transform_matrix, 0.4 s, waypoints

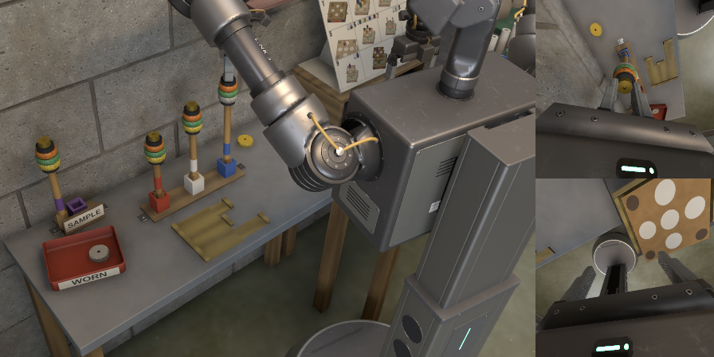R 358 -199 1046, 0 0 -100, 0 -100 0, 110. L 552 204 1057, 0 0 -100, -91 41 0, 24. Base. Camera -554 767 1850, 62 -39 -68, -49 -87 6
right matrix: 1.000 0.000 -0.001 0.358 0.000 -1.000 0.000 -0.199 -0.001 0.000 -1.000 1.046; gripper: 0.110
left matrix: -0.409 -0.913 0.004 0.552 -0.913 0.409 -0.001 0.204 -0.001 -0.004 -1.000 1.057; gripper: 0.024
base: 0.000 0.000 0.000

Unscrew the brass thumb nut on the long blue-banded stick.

right matrix: 1.000 0.000 -0.001 0.358 0.000 -1.000 0.000 -0.199 -0.001 0.000 -1.000 1.045
left matrix: 0.491 -0.871 0.003 0.552 -0.871 -0.491 0.003 0.204 -0.002 -0.004 -1.000 1.056; gripper: 0.000
base: 0.000 0.000 0.001
